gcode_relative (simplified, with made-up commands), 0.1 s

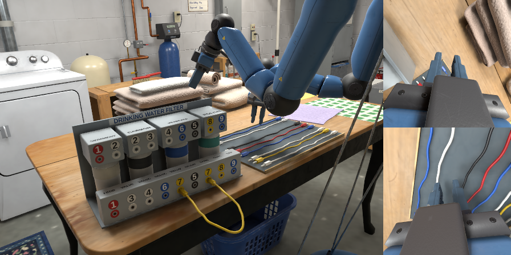R 483 -127 79, 16 -5 -99, -94 -32 -14, 22. L 587 140 276, 51 12 -85, 57 -79 23, 22. Base. Camera -144 935 485, 65 -68 -33, -74 -67 -5

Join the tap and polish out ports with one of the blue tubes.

T1 G91 G1 X1.8 Y-13.1 Z-1.4 A-0.1 B0.5 C-1.3 S22.4
T2 G91 G1 X0.0 Y-5.5 Z-12.8 A-0.5 B0.2 C1.9 S22.4
